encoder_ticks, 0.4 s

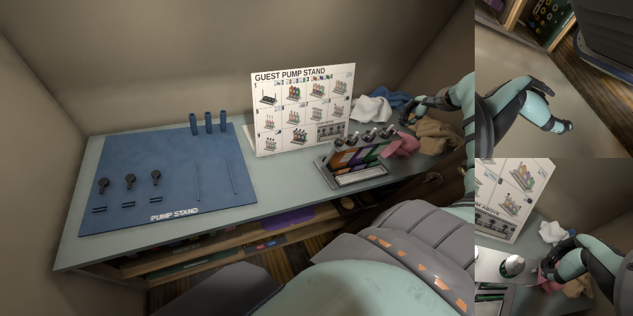R joints -19 65 60 76 85 -92 27, 228 -786 1014, 0 0 -100, 71 -70 0, 19, tips 13 23 104, 20 56 105, 5 54 105. L joints -37 9 -4 87 9 -43 3, 24 325 527, -48 23 -85, -86 5 50, 39, tips 13 -4 104, 12 -75 105, 6 -36 62. Torso joints 268. Base. Head -31 46. Camera 108 -45 1390, 52 -36 -77, -52 -85 5
1829,2782,2725,2909,3015,1003,2361,19,13,23,104,20,56,105,5,54,105,1627,2146,1997,3033,2151,1563,2078,39,13,-4,104,12,-75,105,6,-36,62,268,0,0,2048,1691,2572

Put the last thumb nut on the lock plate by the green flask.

1832,2777,2719,2909,3006,1011,2357,5,14,38,100,19,49,103,5,46,102,1627,2146,1997,3033,2151,1563,2078,39,13,-4,104,12,-75,105,6,-36,62,268,0,0,2048,1691,2572
